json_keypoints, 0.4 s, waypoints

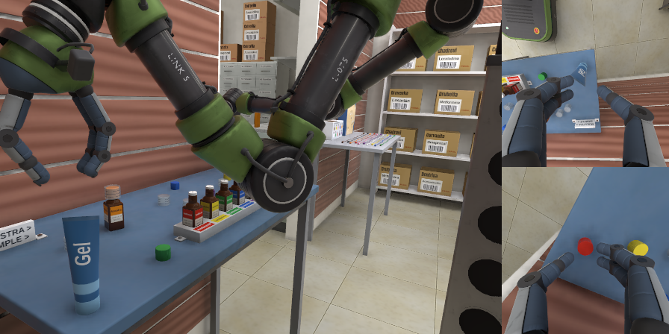R 748 -104 836, -4 4 -100, -78 63 5, 33, tips 0 -26 146, 12 24 146, -12 24 146. L 266 629 998, 0 -7 -100, 0 100 -7, 34, tips 0 26 146, 12 -25 147, -12 -25 147. Base. Camera -155 765 1091, 66 -72 -22, -73 -68 4
{"right": {"points": [752.5, -108.8, 955.9, 768.1, -121.0, 834.6, 727.2, -87.8, 837.5], "thumb": [0.0, -25.5, 145.7], "index": [11.5, 24.4, 146.4], "middle": [-11.5, 24.4, 146.4]}, "left": {"points": [265.5, 637.4, 1118.1, 265.7, 656.3, 996.6, 265.6, 602.5, 1000.2], "thumb": [0.0, 26.1, 145.7], "index": [11.5, -25.0, 146.9], "middle": [-11.5, -24.9, 146.9]}, "base": [0.0, 0.0, 0.000]}

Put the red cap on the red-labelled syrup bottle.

{"right": {"points": [750.8, -112.6, 951.2, 766.5, -124.8, 830.0, 725.4, -91.5, 832.8], "thumb": [0.0, -25.8, 145.8], "index": [11.5, 24.7, 146.5], "middle": [-11.5, 24.7, 146.5]}, "left": {"points": [264.9, 636.7, 1118.0, 265.2, 655.4, 996.4, 265.0, 601.5, 1000.2], "thumb": [0.0, 26.0, 145.8], "index": [11.5, -24.9, 147.0], "middle": [-11.5, -24.6, 146.8]}, "base": [-0.1, 0.0, 0.000]}
